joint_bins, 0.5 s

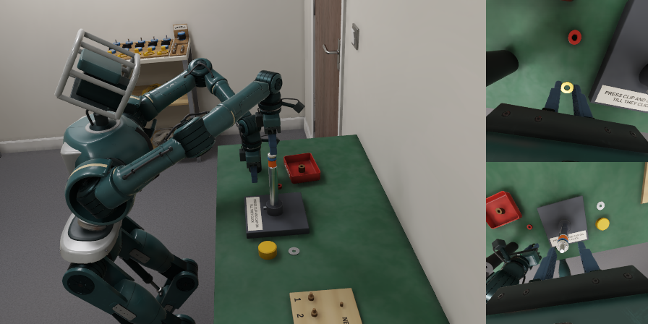R joints 120 2 -106 56 -58 95 -129, 524 -3 279, 1 0 -100, 0 -100 0, 42. L joints 111 36 -124 102 -77 67 -122, 461 173 59, 0 0 -100, 1 -100 0, 22. Torso joints 322. Base. Camera 463 -1280 1015, -2 85 -52, 100 -2 -8

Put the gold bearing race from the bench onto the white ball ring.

125 175 122 149 114 128 101 97 161 119 151 111 165 170 118 1 128 128 128 128
